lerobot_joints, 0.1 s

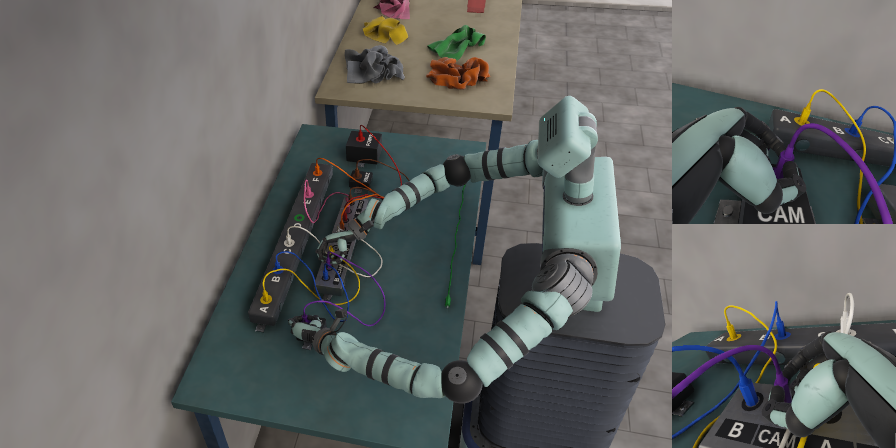R joints 69 26 -58 66 52 -25 92, 665 60 916, 10 83 -55, 100 -9 5, 0, tips 16 28 90, 15 49 92, 6 31 68. L joints 50 56 -43 69 126 -25 24, 675 258 920, 24 -86 -45, -97 -26 -2, 2, tips 16 -28 89, 15 -49 91, 5 -38 53. Torso joints 230. Base. Camera 277 1260 2275, 20 -69 -69, -97 -23 -5
{"right_j1.pos": 68.5, "right_j2.pos": 25.7, "right_j3.pos": -58.5, "right_j4.pos": 66.3, "right_j5.pos": 52.1, "right_j6.pos": -25.3, "right_j7.pos": 92.3, "right_grip.pos": 0, "right_thumb_x.pos": 16.0, "right_thumb_y.pos": 28.0, "right_thumb_z.pos": 90.3, "right_index_x.pos": 15.2, "right_index_y.pos": 48.6, "right_index_z.pos": 91.9, "right_middle_x.pos": 5.8, "right_middle_y.pos": 31.3, "right_middle_z.pos": 67.7, "left_j1.pos": 50.4, "left_j2.pos": 55.8, "left_j3.pos": -43.3, "left_j4.pos": 68.9, "left_j5.pos": 125.9, "left_j6.pos": -24.6, "left_j7.pos": 23.6, "left_grip.pos": 3, "left_thumb_x.pos": 16.2, "left_thumb_y.pos": -28.3, "left_thumb_z.pos": 89.5, "left_index_x.pos": 15.2, "left_index_y.pos": -48.9, "left_index_z.pos": 91.5, "left_middle_x.pos": 5.2, "left_middle_y.pos": -37.7, "left_middle_z.pos": 52.7, "t1.pos": 229.8, "forward.pos": 0.0, "left.pos": 0.0, "turn_left.pos": 0.0}

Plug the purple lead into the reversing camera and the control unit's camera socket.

{"right_j1.pos": 68.8, "right_j2.pos": 25.3, "right_j3.pos": -60.2, "right_j4.pos": 64.7, "right_j5.pos": 51.9, "right_j6.pos": -23.4, "right_j7.pos": 92.3, "right_grip.pos": 0, "right_thumb_x.pos": 17.1, "right_thumb_y.pos": 44.1, "right_thumb_z.pos": 81.3, "right_index_x.pos": 19.2, "right_index_y.pos": 31.6, "right_index_z.pos": 80.8, "right_middle_x.pos": 5.8, "right_middle_y.pos": 31.0, "right_middle_z.pos": 68.4, "left_j1.pos": 49.7, "left_j2.pos": 54.6, "left_j3.pos": -42.6, "left_j4.pos": 67.8, "left_j5.pos": 126.1, "left_j6.pos": -25.0, "left_j7.pos": 22.2, "left_grip.pos": 0, "left_thumb_x.pos": 17.1, "left_thumb_y.pos": -43.3, "left_thumb_z.pos": 81.3, "left_index_x.pos": 19.1, "left_index_y.pos": -32.9, "left_index_z.pos": 81.5, "left_middle_x.pos": 5.2, "left_middle_y.pos": -37.2, "left_middle_z.pos": 52.9, "t1.pos": 229.4, "forward.pos": -0.1, "left.pos": 0.2, "turn_left.pos": 0.0}
